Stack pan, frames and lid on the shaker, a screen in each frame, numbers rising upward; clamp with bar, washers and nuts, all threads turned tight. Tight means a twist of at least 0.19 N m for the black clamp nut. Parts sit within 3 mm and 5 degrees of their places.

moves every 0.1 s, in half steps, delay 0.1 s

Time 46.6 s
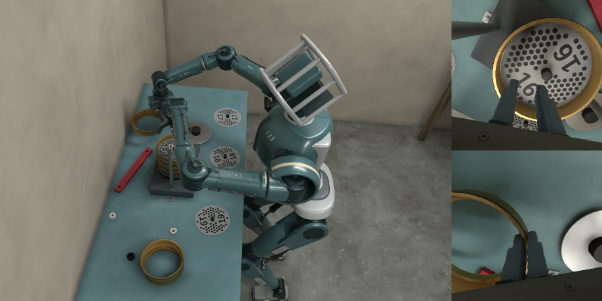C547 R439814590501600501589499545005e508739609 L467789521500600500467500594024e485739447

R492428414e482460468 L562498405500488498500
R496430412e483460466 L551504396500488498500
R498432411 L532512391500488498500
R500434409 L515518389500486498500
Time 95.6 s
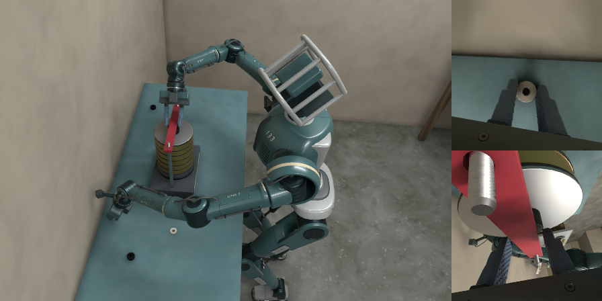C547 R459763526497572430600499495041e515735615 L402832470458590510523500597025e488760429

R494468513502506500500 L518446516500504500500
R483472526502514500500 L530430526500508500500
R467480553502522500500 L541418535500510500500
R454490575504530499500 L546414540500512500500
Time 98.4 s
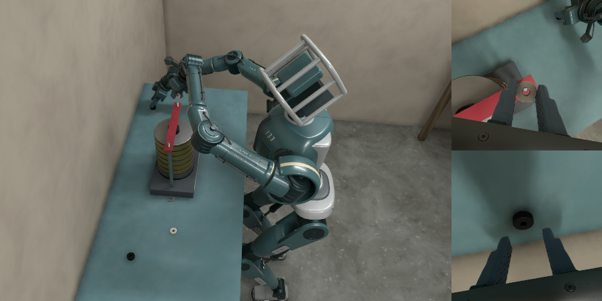C547 R420826629447585503496500400041e519752619 L461749557469590530569500573025e494715468

L500502500
hold
R500500500500500500497
R500502500 L500504500
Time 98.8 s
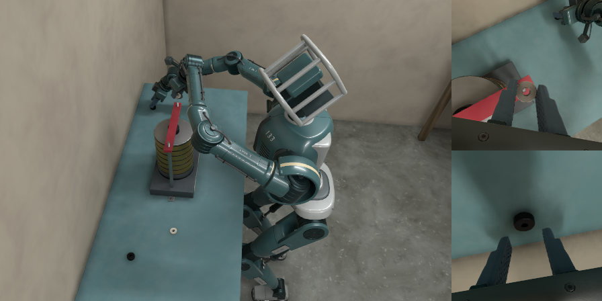C547 R420826629447585503495500400038e519752619 L461750557469590530569500573025e494715467

R500504500 L500510500
R500506498 L498512498
R500506498 L498512498
R500506500 L500510500
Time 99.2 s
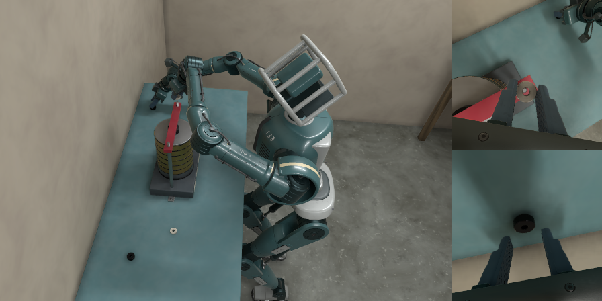C547 R420827629447585503495500400038e519753619 L461752557469590530569500573025e493716467

R500506500 L500512500
R500506500 L500512500
R498506500 L500512500
R500506500 L500512500
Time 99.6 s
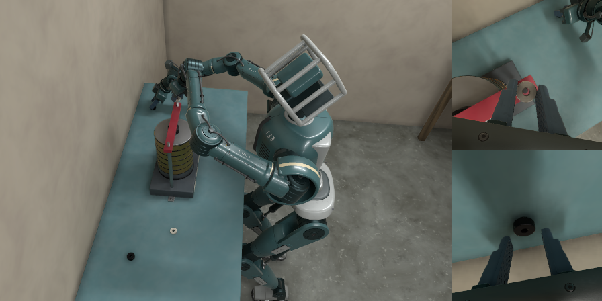C547 R420829629447585503495500400038e518754618 L461754557469590530569500573025e492718467

R500506500 L498512500
R500508500 L498512500e500498498
R500506500 L500510500
R500506500 L500510500
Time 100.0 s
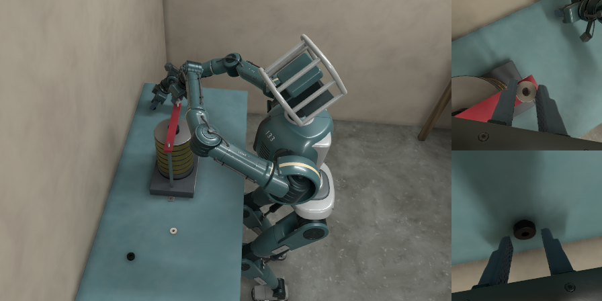C547 R420830628447585503495500400038e518754618 L461757557468590530569500573025e492718466

R500506500 L500512500
R500506500 L500514500
R500506500 L500512500
R500506500 L500512500
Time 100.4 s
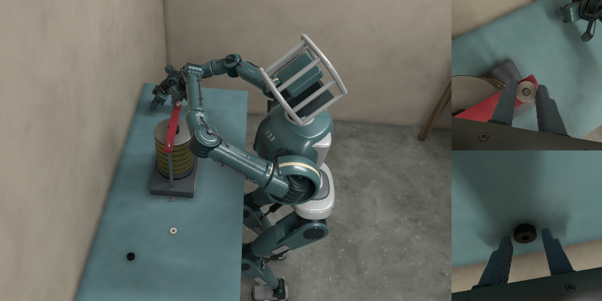C547 R420831629447585503495500400038e518755618 L461759557469590530569500573025e492719466

R500506500 L500512500
R500506500 L500510500
L500508500
R500504500 L500506500
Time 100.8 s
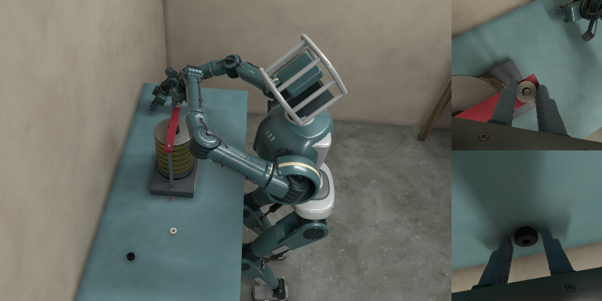C547 R420833629447585503495500400038e517756617 L461761557469590530569500573025e491720466

hold
hold
R498500500500500500462 L500504500500500500512
hold
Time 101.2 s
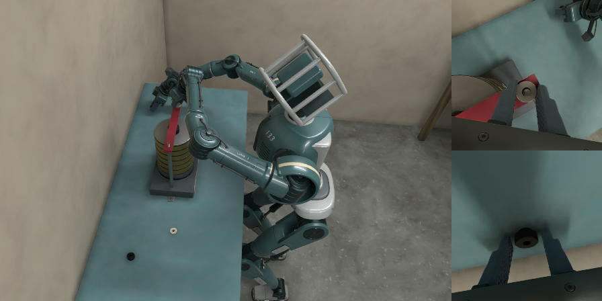C547 R420833629447585503495500400032e517756617 L461762556468590530569500573028e491720466

R500500500
hold
hold
hold
R502484498500498500500 L500484500
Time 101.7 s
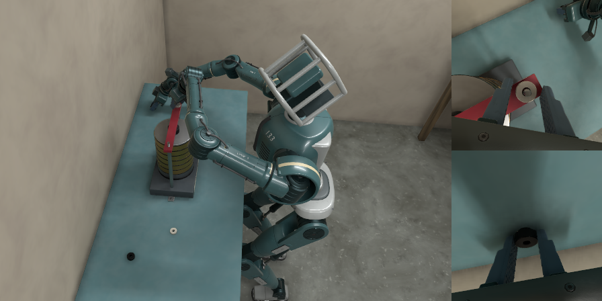C547 R420833629447585503495500400027e517756617 L461762556468590530569500573037e491720466

R503468494500494500500 L500470498500500500503
R511446480500486500500 L507466489498500498500
R521430465500480500500 L515474474497498496500
R530418452500476500500 L525486448496496497500
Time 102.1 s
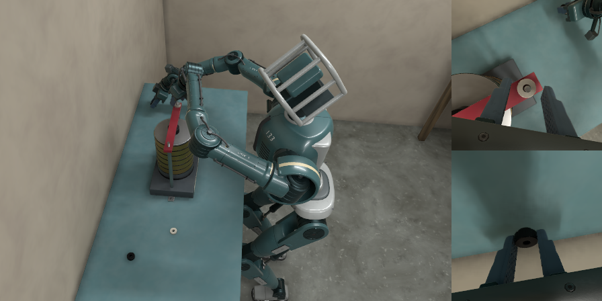C547 R422823625447585498504500400027e522750622 L462756554469591529568500573040e492718464

R535416443500474500500 L536498424495496495500e493484430
R536416437500472500500 L544510407493496493500e492488414
R536418435500472498500 L547518399493496491500e494496410
R535418433500472498500 L545526397493496491500
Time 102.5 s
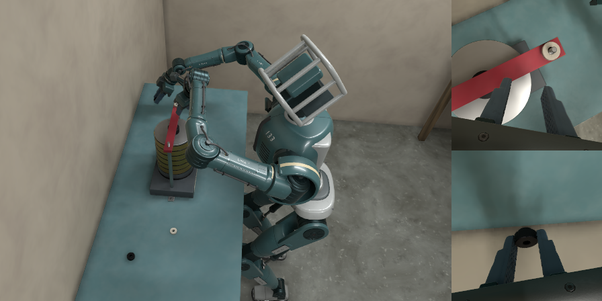C547 R429807614448585490521501402027e529744627 L470757539472593525566500575040e490715452

R537420432498472500500 L539534398493496491500
R539422430498470500500 L531546401491496491500
R539424430500472498500e517476506 L521556402491496491500
R537426428500472498500e512470502 L508568408492496489500
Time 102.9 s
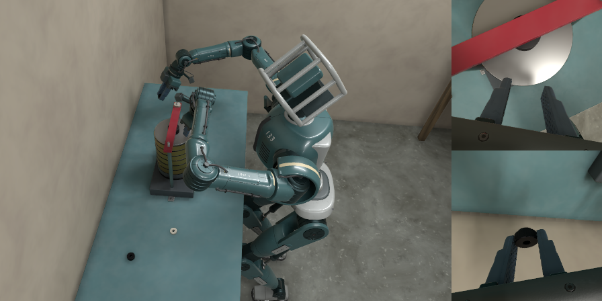C547 R438788597452585478542500409027e537738630 L478766515477596519564500577040e490720429

R536426426500472500500e508476501 L496574414492496489500
R538426426500472500500 L489580419493496491500
R538426426498472498500 L485578421493496491500e514538442
R536426424498472498500 L483578422493496491500e518536441
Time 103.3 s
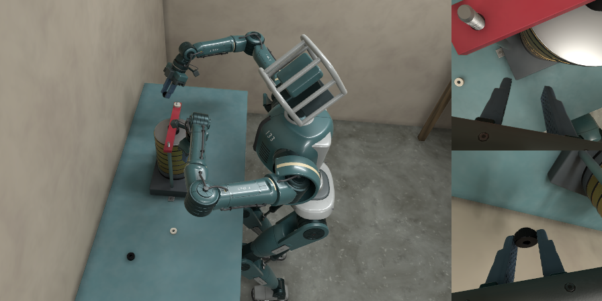C547 R446772582458585468560500420027e538733630 L476782497484598514562499579040e493729414

R536426424500472500500 L481578422493496491500
R536426426500472500500 L479578422493496491500
R536428426500472500500 L479576422493496493500
R535434431500474500500 L479576422493496493500
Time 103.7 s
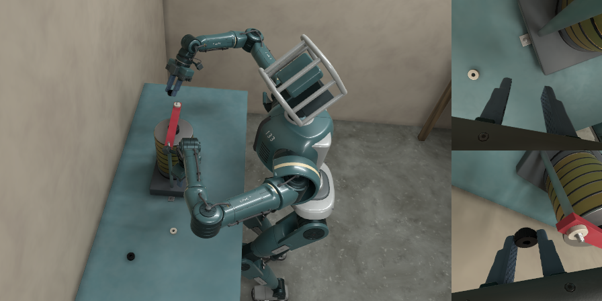C547 R454757566465585460575500434027e535728628 L472799481490599508559499580040e497737403

R534442435500476500500 L479578422493496491500
R527462448500482498500 L477578422493494491500e522528469
R519480463498488498500 L478578424493496493500e519524473
R509492481498492500500e497488494 L480576430495496493500
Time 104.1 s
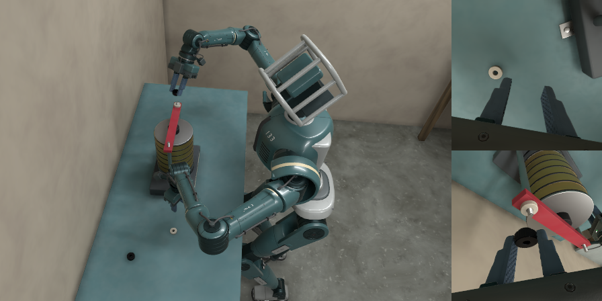C547 R460748555471585456583499445027e531724625 L467816464496600503557500582040e502744396

Re502490498 L483572438495496493500
R500500500500500500500 L488558455495496495500
L493542475
L497522490498500498500
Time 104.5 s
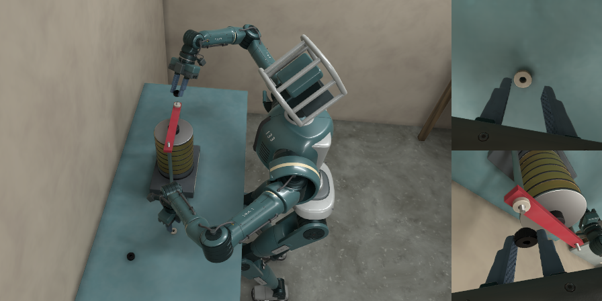C547 R460748554472585455584499446027e531723625 L465828454500600501555499584040e504749394

hold
L500500500500500500500
hold
L500498500500500500497
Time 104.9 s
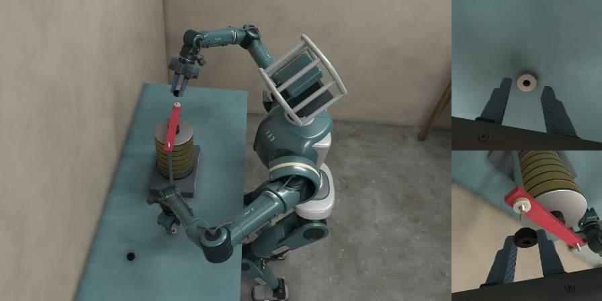C547 R460748554472585455584499446027e531723625 L465829454500600500555500584040e504749394

R500504500 L498500502
R500510500 L498504502
R500512498 L498506502
R500512498 L500506500
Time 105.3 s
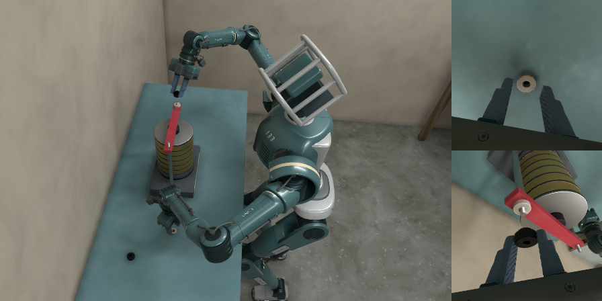C547 R460749554472585455584499446027e531723625 L465830454501600500555500584037e504749395

R500512500 L500506500
R500512500 L500506500
R500510500 L500506500
R500510500 L500506500
